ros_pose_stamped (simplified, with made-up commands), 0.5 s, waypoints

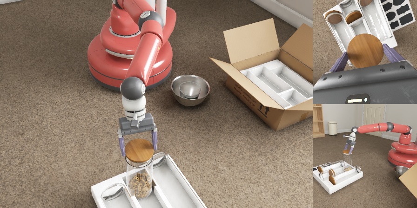R 771 316 262, 31 20 -93, 53 -85 0, 101. Camera 1457 553 1138, -71 -19 -67, -28 96 3
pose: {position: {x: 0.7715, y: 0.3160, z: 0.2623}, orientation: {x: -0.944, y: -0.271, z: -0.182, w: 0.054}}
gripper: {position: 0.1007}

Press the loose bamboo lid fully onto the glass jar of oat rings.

pose: {position: {x: 0.7728, y: 0.3148, z: 0.2567}, orientation: {x: -0.944, y: -0.271, z: -0.182, w: 0.054}}
gripper: {position: 0.0911}
